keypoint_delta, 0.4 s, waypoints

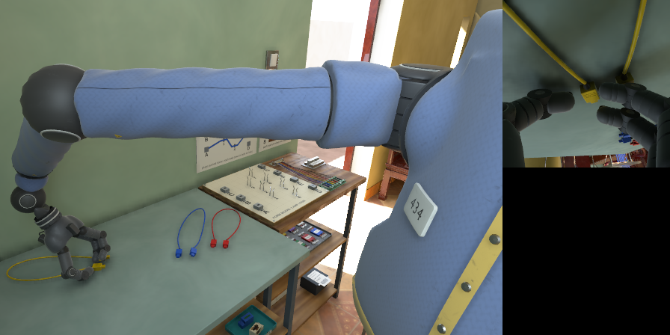R -415 670 792, 51 86 7, 18 -18 97, 26, tips 0 -25 159, 15 23 160, -15 23 160. Base. Camera 684, 2 40 92, 100 -5 0

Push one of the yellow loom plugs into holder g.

R502502502500501493502500502t500500500i500502501m500500500 B500500500
